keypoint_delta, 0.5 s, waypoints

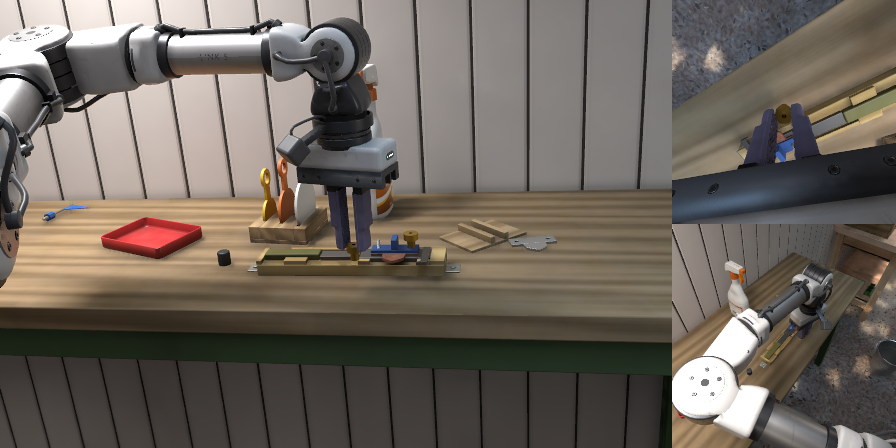R -9 333 844, 0 100 0, -88 0 48, 17. Base. Camera 401, -3 35 94, 100 9 0

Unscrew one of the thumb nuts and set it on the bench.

R498538496482500491517500510 B500500500
